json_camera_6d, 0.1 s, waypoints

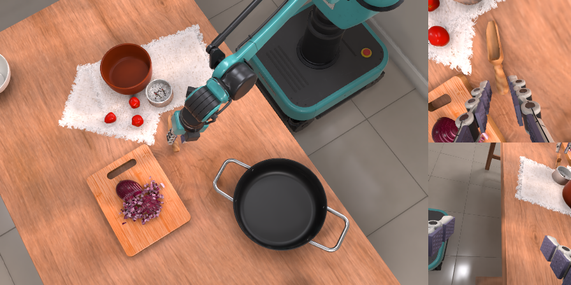R -72 -609 1446, 25 89 38, -92 34 -21, 116. L -101 -12 1340, -29 30 91, 94 -10 33, 27. Camera 1315, -4 -31 -95
{"right": {"position": [-0.072, -0.609, 1.446], "rotation": [0.317, 0.297, -0.901, -0.916, 0.343, -0.210], "gripper": 0.116}, "left": {"position": [-0.101, -0.012, 1.340], "rotation": [-0.194, -0.948, 0.254, 0.937, -0.102, 0.334], "gripper": 0.027}}

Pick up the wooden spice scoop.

{"right": {"position": [-0.072, -0.609, 1.446], "rotation": [0.318, 0.297, -0.900, -0.915, 0.343, -0.211], "gripper": 0.116}, "left": {"position": [-0.106, -0.006, 1.359], "rotation": [-0.195, -0.947, 0.253, 0.936, -0.103, 0.335], "gripper": 0.027}}
